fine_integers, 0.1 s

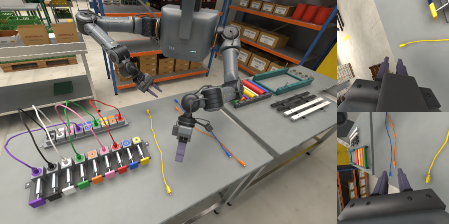R 340 -82 162, -27 67 -69, 63 -41 -66, 28. L 720 123 159, 63 1 -78, -78 -4 -63, 24. Base. Camera 1074 132 678, -75 -14 -65, -25 97 7
33961,-8163,16231,-21297,-9342,-273,2832,71961,12266,15900,-18701,17955,-6509,2431,0,0,0

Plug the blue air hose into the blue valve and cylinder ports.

33943,-8141,16223,-21298,-9338,-288,2832,71943,12238,15896,-18699,17956,-6500,2431,106,0,790
